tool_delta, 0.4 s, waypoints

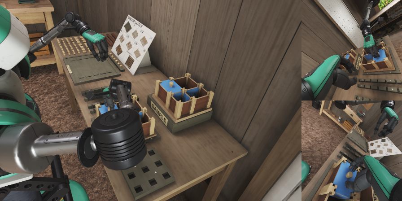R -141 586 691, -2 100 9, -42 -9 90, 38, tips 15 20 125, 23 73 126, 6 73 126, -10 42 63, -21 38 58. L -212 455 900, 29 94 -17, -80 34 50, 18, tips 15 -30 124, 24 -63 125, 7 -63 125, -10 -40 66, -22 -39 60. Base. Camera 703, 4 61 79, 100 -6 0

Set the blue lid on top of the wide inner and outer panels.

R500501492500500500501t500500500i500500500m500500500r500499502l500500501 L501500500501500500499t500499500i500501500m500500500r500500500l500500500 B500500500
